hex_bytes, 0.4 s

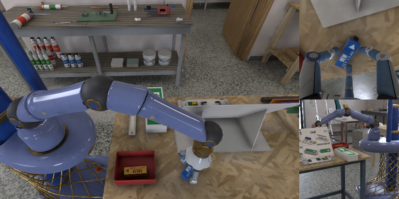R 166 662 270, -1 100 0, 73 1 -68, 58, tips 0 -37 146, 32 19 147, -32 18 146. Base. Camera 691, 0 71 71, 100 1 0

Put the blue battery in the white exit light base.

80280283180080080098F80080C800800800800800800800800800800
